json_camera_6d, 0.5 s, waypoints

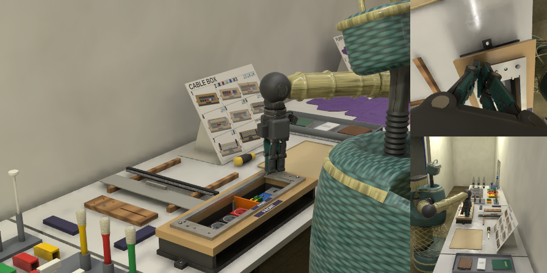R 202 84 1721, 3 95 30, 36 27 -89, 7. Base. Camera 698, -2 -95 -30
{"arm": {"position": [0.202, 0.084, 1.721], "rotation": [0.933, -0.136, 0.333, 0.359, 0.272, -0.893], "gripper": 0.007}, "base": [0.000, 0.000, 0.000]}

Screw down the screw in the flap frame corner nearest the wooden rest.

{"arm": {"position": [0.199, 0.087, 1.711], "rotation": [0.794, 0.163, -0.585, -0.607, 0.255, -0.753], "gripper": 0.000}, "base": [0.001, 0.000, -0.001]}
